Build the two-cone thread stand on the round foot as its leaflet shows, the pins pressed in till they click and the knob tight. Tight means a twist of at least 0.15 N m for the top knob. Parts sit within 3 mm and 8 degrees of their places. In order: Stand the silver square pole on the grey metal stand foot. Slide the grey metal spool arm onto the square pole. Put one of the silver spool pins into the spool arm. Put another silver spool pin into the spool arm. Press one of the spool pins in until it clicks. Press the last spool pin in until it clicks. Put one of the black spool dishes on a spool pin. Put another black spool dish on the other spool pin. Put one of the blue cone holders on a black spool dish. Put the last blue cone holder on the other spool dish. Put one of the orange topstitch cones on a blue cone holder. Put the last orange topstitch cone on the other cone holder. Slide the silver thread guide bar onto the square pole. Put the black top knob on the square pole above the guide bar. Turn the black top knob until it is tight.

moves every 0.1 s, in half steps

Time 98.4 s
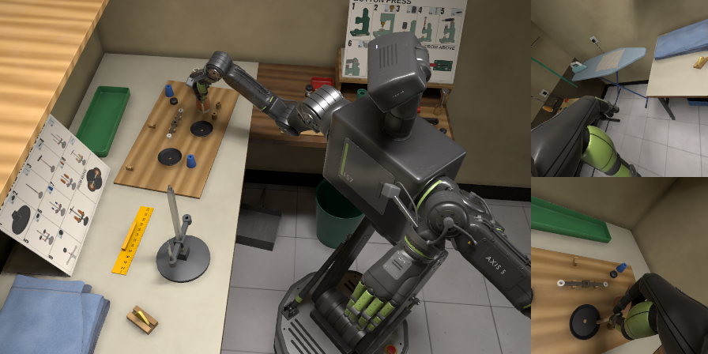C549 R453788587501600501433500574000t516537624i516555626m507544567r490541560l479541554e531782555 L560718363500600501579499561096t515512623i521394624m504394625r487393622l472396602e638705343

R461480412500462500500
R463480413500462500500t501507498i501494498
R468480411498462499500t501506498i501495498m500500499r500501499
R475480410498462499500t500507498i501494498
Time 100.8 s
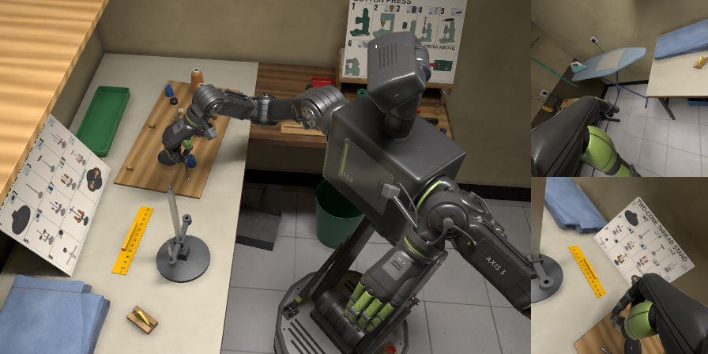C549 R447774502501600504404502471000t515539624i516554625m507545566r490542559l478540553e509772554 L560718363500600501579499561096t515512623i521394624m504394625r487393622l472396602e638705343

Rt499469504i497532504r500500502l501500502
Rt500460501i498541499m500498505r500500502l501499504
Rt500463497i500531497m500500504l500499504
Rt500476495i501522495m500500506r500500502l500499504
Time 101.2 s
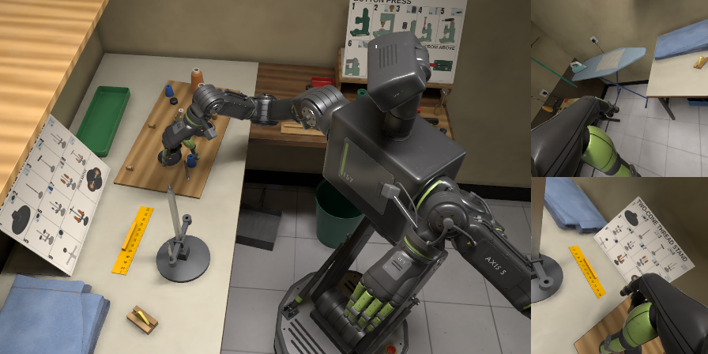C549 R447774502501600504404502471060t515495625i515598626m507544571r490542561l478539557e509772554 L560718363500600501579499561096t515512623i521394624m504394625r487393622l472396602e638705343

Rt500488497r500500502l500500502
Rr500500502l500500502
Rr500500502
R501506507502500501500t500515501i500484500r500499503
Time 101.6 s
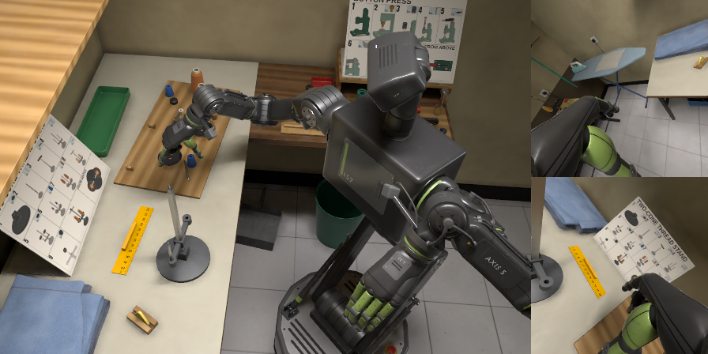C549 R447775502501600504404502471070t515489623i515604624m507544574r490541564l478539560e509772554 L560718363500600501579499561096t515512623i521394624m504394625r487393622l472396602e638705343

R501522518504500502500t500512501i500481497l501500500
R499542530505502502500t500512500i500484492
R498558543507502503500t500508495i501487484
R497568551509502504500t500512488i501489488
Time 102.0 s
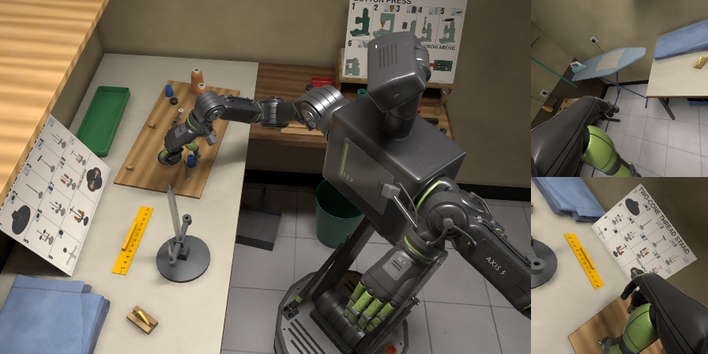C549 R446783508500600507404502472043t515504623i515581615m507544575r490540566l479539560e517776555 L560718363500600501579499561096t515512623i521394624m504394625r487393622l472396602e638705343

R497572556509502504500t501511484i501490493
R497576556511502505500t501510487i501491498
R498576554511502505500t501511493i501489499
R498572552510502502500t501510498i501495500
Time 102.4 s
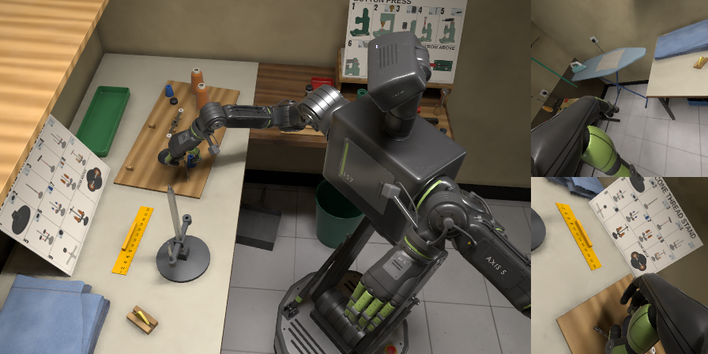C549 R445800520497599514404501473022t516519607i517568608m507544575r490540566l479539560e530780557 L560718363500600501579499561096t515512623i521394624m504394625r487393622l472396602e638705343

R499566550510500502500t501511499i500496500
R500556539507500503500i500498500
R498540528505502504500t499496500i500497500m500500499
R499524517504502502500t500497499i501495498m500500498r500500498l500500498
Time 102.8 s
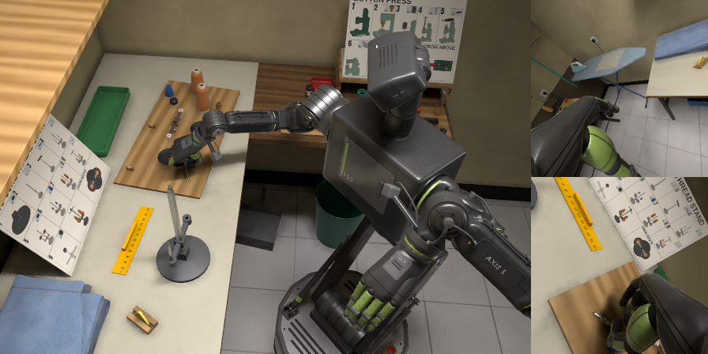C549 R444812530495598519403500474011t517528606i518564608m507544574r490540566l479539560e537782557 L560718363500600501579499561096t515512623i521394624m504394625r487393622l472396602e638705343

R499508506502500501500t500501500i500499500m499500500r500499500l500499500
Ri500501500r500500501l500500501
Rt501504500m500500501l500500501
Rt500501500i500499500r500501500
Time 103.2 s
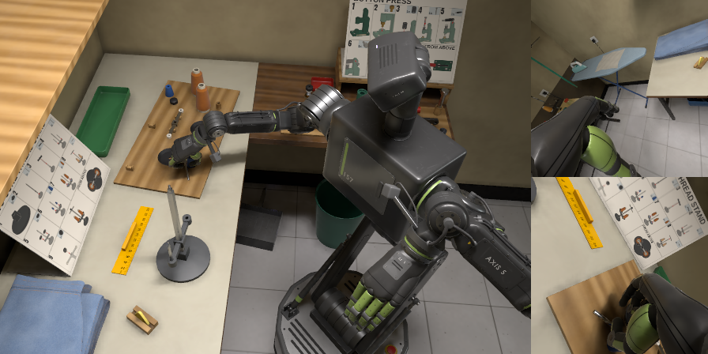C549 R444814530495598520403500474009t517529606i518563607m506544574r490540566l479539560e538782557 L560718363500600501579499561096t515512623i521394624m504394625r487393622l472396602e638705343

R503506499t500501500i499501500
R503522499498498499500i500501500
R501534498r500499500
R501538498
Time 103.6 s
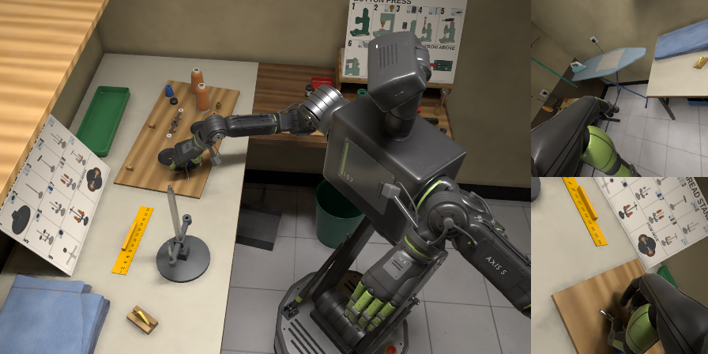C549 R444819530495598519404500474008t517530606i518564607m506544574r490540566l479539560e539783556 L560718363500600501579499561096t515512623i521394624m504394625r487393622l472396602e638705343

R500536500
R502530501
R503520499
hold
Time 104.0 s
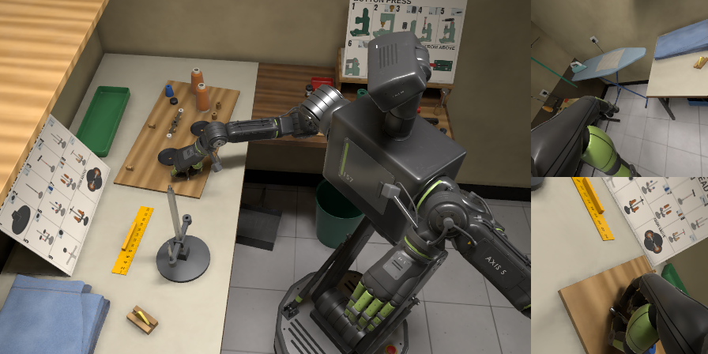C549 R444825530495598519404500474008t517530606i518564607m506544574r490540566l479539560e541785554 L560718363500600501579499561096t515512623i521394624m504394625r487393622l472396602e638705343

R500500500
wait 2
R500500500
R500504500498500499500
R500506500
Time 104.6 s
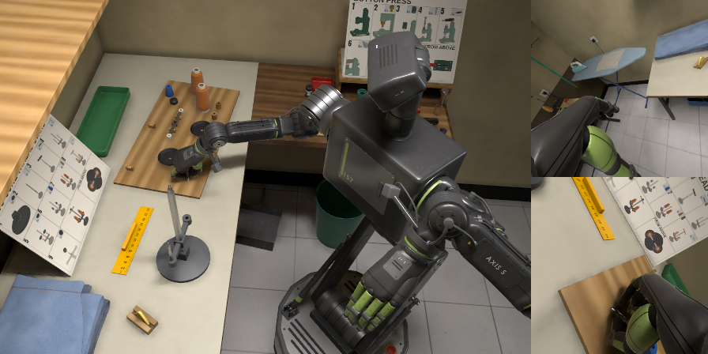C549 R444826530495598519404500474008t517530606i518564607m506544574r490540566l479539560e541785554 L560718363500600501579499561096t515512623i521394624m504394625r487393622l472396602e638705343

R500506500
R500506500
R500506500
R500506500
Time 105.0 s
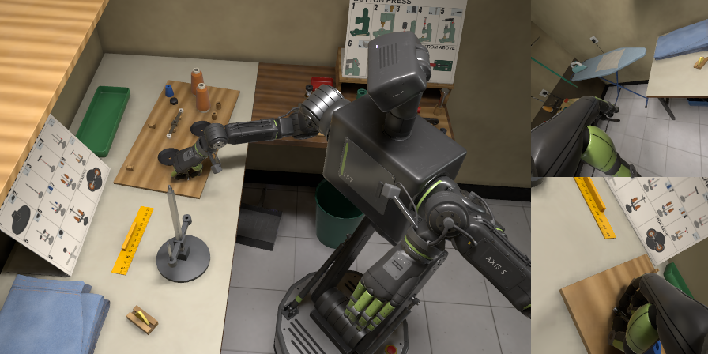C549 R444827530495598518404500474008t517530606i518564607m506544574r490540566l479539560e541785553 L560718363500600501579499561096t515512623i521394624m504394625r487393622l472396602e638705343

R502506501
R500498500i499500501
R502498501
Ri499500501
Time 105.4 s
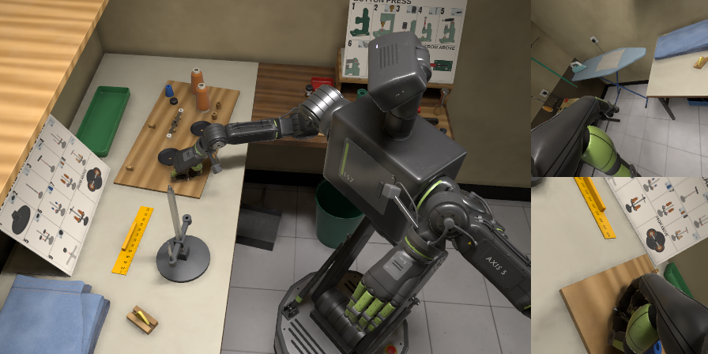C549 R444827530495598518404500474008t517530606i518563607m506544574r490540566l479539560e541785553 L560718363500600501579499561096t515512623i521394624m504394625r487393622l472396602e638705343

hold
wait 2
Rt500504500i500496501
Rt500505500
Ri500495500
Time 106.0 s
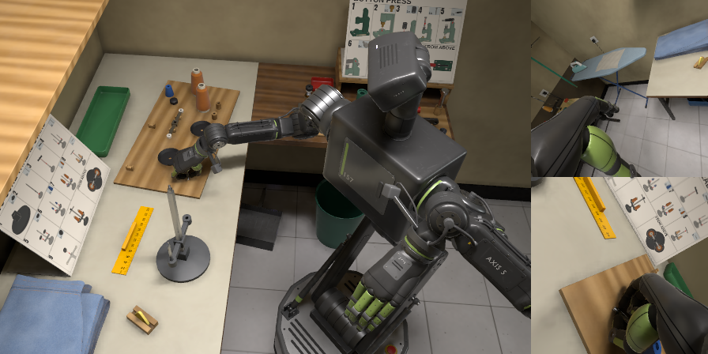C549 R444827530495598518404500474003t517534606i518560608m506544574r490540566l479539560e541785554 L560718363500600501579499561096t515512623i521394624m504394625r487393622l472396602e638705343

Ri500495500
Rt500501500i500495500
Rt500502500i500495500
Rt500497500i500495500
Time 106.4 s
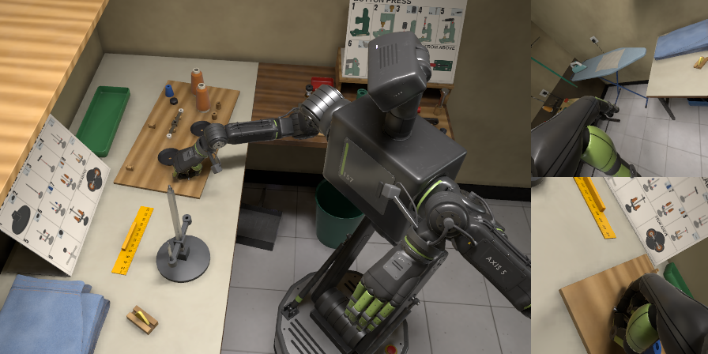C549 R444827530495598518404500474000t517536606i519555608m506544574r490540566l479539560e541785554 L560718363500600501579499561096t515512623i521394624m504394625r487393622l472396602e638705343

Rt500498500i500499500
Rt500502499i500499499m500500499r500500499l500500499
Rt501505498i501497498m500500497r500500497l501500497
hold
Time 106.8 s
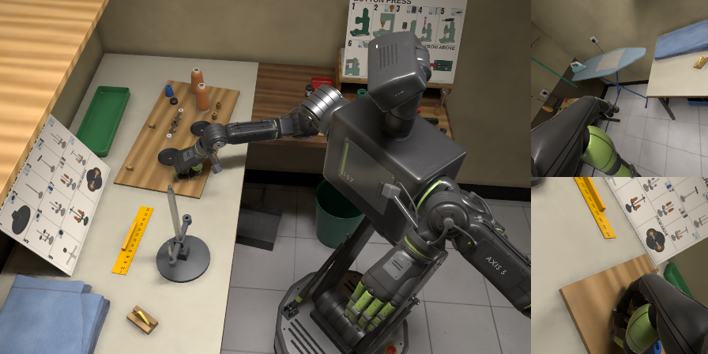C549 R444827530495598518404500474000t517535606i519554607m507544572r490540564l479539558e541785554 L560718363500600501579499561096t515512623i521394624m504394625r487393622l472396602e638705343

Rt501504498i501496498m500500497r500500497l501500497
Rm500500497r500500497
Rm500500497r500500497l500500498
Rm500500497r500500497l500500498
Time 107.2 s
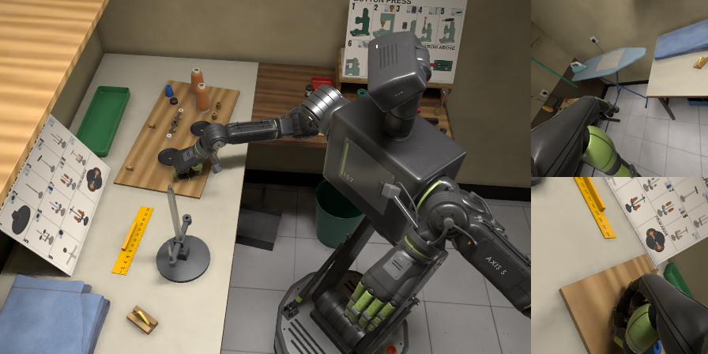C549 R444827530495598518403500474000t518535606i519554607m507544568r491540560l479539555e541785554 L560718363500600501579499561096t515512623i521394624m504394625r487393622l472396602e638705343

hold
Rm500500497r500501498l500501498
hold
Rm500500497r499501498l500501498
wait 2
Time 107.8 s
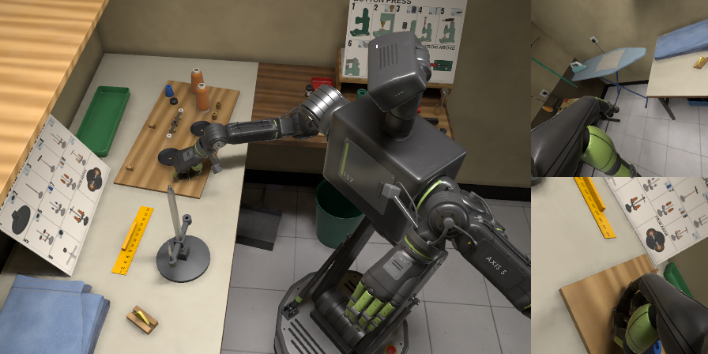C549 R444827530495598518403500474000t518535606i519554607m507544564r490541557l479540552e541785554 L560718363500600501579499561096t515512623i521394624m504394625r487393622l472396602e638705343

R500494500m500501499r500502499l500501499
R501490498
R500484496497500501500
R498480495494500499500t500502499i500498499m500500501r500500501l500500501
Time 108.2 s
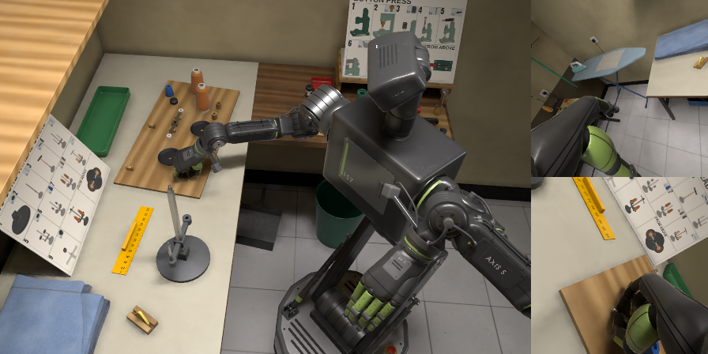C549 R444826530495598518404500474000t518535606i519554607m507545563r490542556l478541551e541785554 L560718363500600501579499561096t515512623i521394624m504394625r487393622l472396602e638705343

R499474493488500497500m500500503r500500502l501500502
R500472491480500495500m500499504r500499503l501499502
R502474490472500494500l501499502
R503478493467500491500
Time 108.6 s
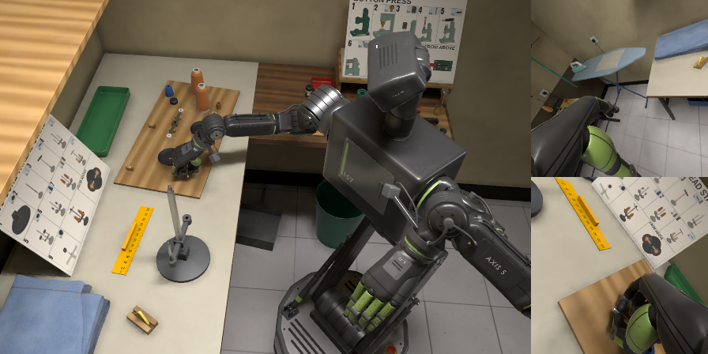C549 R444821528499600503404500474000t518535606i519554608m507544567r490541559l479540553e539783555 L560718363500600501579499561096t515512623i521394624m504394625r487393622l472396602e638705343

R503478493463500490500
R501480492460502491500
R501482492460502491500
R503484493463500490500
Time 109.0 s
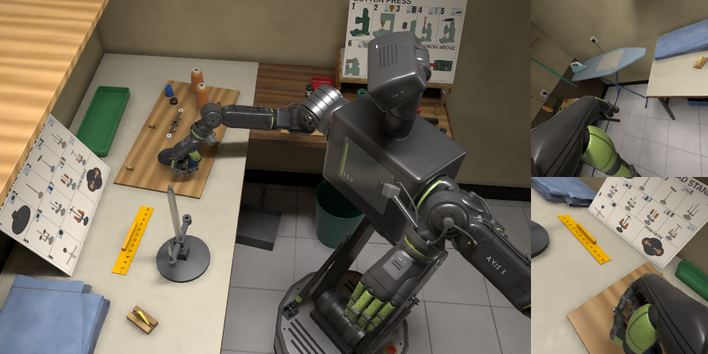C549 R445817525506597478403500474000t518535606i519554608m507544567r490541559l479540554e538783556 L560718363500600501579499561096t515512623i521394624m504394625r487393622l472396602e638705343

R501482492462500492500
R502484490462500492500
R504488491463500490500
R503490493463500490500
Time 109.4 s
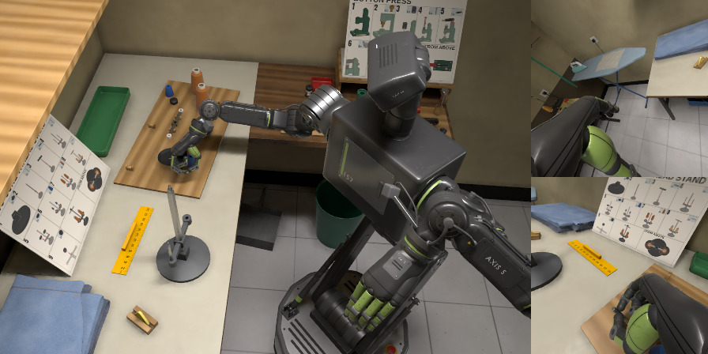C549 R445813522513587452403500474000t518535606i519554608m507544567r490541559l479540554e536784554 L560718363500600501579499561096t515512623i521394624m504394625r487393622l472396602e638705343

R503490493463500490500
R503492488462500492500
R503492488462500492500
R504490486463502490500
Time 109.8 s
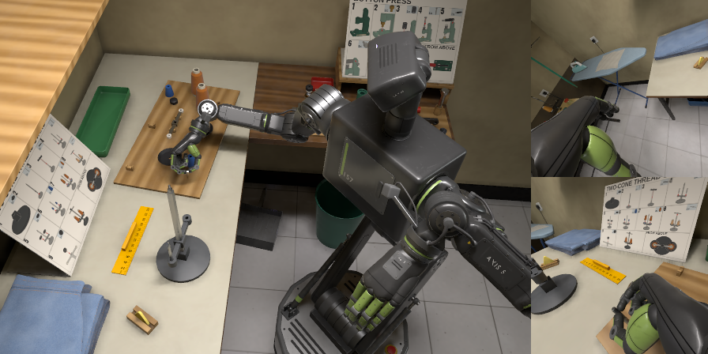C549 R446810519520565427403500474000t518535606i519554608m507544567r490541559l479540554e534786550 L560718363500600501579499561096t515512623i521394624m504394625r487393622l472396602e638705343

R505484485465500491500
R506480481468500492500
R508472473476500494500
R509466467485500495500
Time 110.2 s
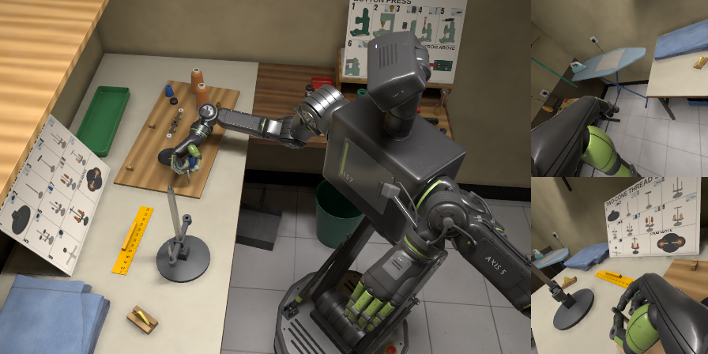C549 R447806516523547415403500474000t518535606i519554608m507544567r490541559l479540554e533789547 L560718363500600501579499561096t515512623i521394624m504394625r487393622l472396602e638705343

R508460462492494499500
R507456459496488498500
R506454457501482498500
R504454453501478498500
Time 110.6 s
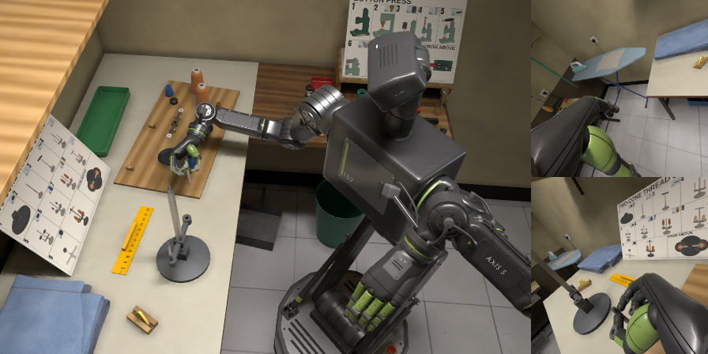C549 R450796506531542415406501466000t518535606i519554608m507544567r490541559l479540554e531788547 L560718363500600501579499561096t515512623i521394624m504394625r487393622l472396602e638705343

R503454451500474500500
R503454449500472500500
R504454447500470500500
R505458445501470498500
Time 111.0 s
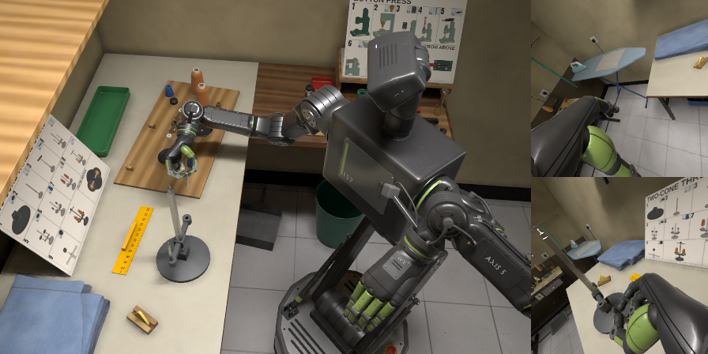C549 R451787495548542423415501447000t518535606i519554608m507544567r490541559l479540554e521785547 L560718363500600501579499561096t515512623i521394624m504394625r487393622l472396602e638705343

R503460444501470498500
R501464445502468501500
R502468446500468500500
R502472448501468498500
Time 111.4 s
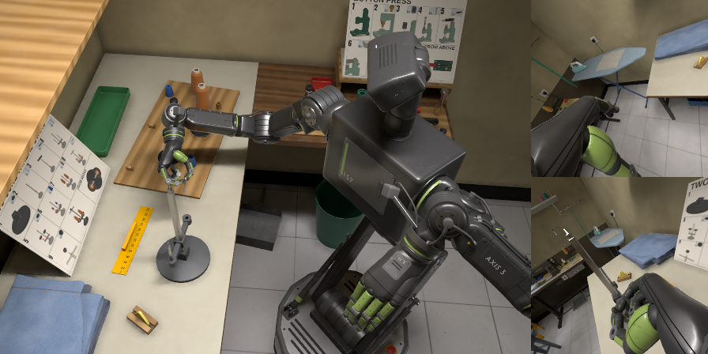C549 R453779484565543438430502428000t518535606i519554608m507544567r490541559l479540554e509781543 L560718363500600501579499561096t515512623i521394624m504394625r487393622l472396602e638705343

R502476448501468498500
R503480449500470500500
R503488451502472501500
R503496455502474501500e458480468
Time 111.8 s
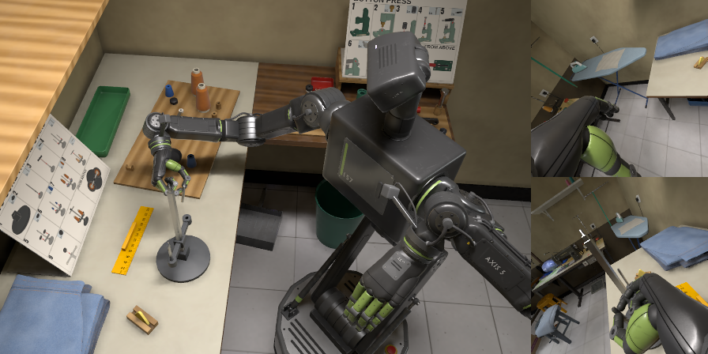C549 R453776473578543455449504414000t518535606i519554608m507544567r490541559l479540554e497776535 L560718363500600501579499561096t515512623i521394624m504394625r487393622l472396602e638705343

R503506464500482500500e471482482
R503514475500490500500
R502516486
R501514492
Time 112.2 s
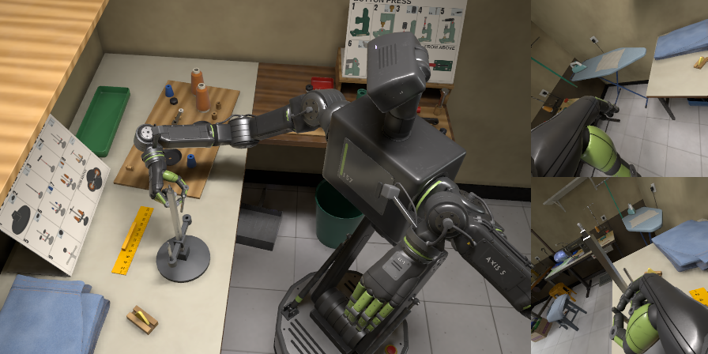C549 R454778468583543463458504410000t518535606i519554608m507544567r490541559l479540554e492774531 L560718363500600501579499561096t515512623i521394624m504394625r487393622l472396602e638705343

hold
R503500499
hold
hold
hold
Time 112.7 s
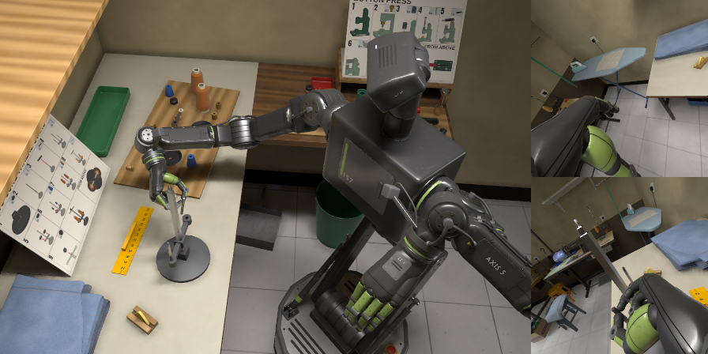C549 R454780467582543463457504410000t518535606i519554608m507544567r490541559l479540554e493775531 L560718363500600501579499561096t515512623i521394624m504394625r487393622l472396602e638705343

hold
hold
R504496502
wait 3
R501498503499500497500
R501498503498500495500
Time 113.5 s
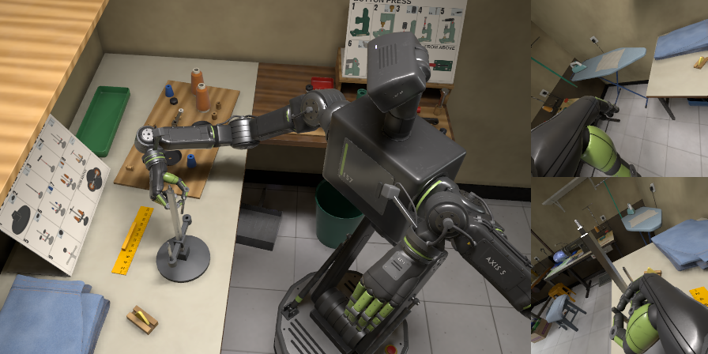C549 R454780467583542463457504410000t518535606i519554608m507544567r490541559l479540554e493775531 L560718363500600501579499561096t515512623i521394624m504394625r487393622l472396602e638705343

R502498501496500494500
R503500499496500494500t499501500i500497498m500500501r500500501l500500501
R503498499496500494500
R502498501496500494500
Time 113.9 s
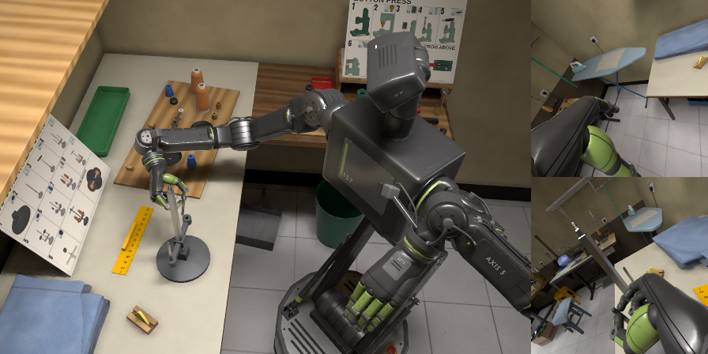C549 R454780467585537462457504410000t517535606i519554607m507544567r490541560l479540555e493775530 L560718363500600501579499561096t515512623i521394624m504394625r487393622l472396602e638705343

R502498501496502494500
R502498501496502494500
R502498501496500494500
R500498500496500494500t501503499
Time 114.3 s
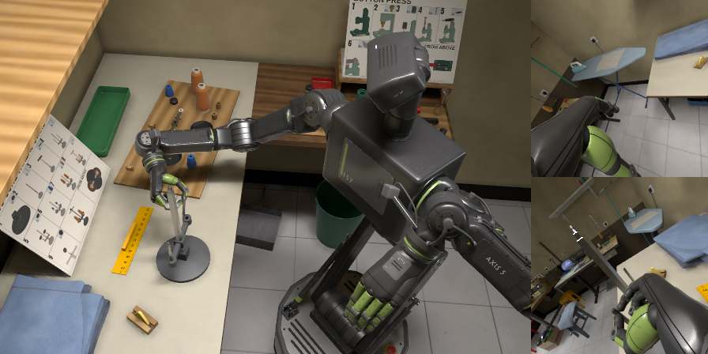C549 R454779467586532460457504410000t517535607i519554607m507544568r490541560l479540555e493776529 L560718363500600501579499561096t515512623i521394624m504394625r487393622l472396602e638705343

R502498501496500494500
R502498501496500494500
R502498501498500495500
R502498501498500495500
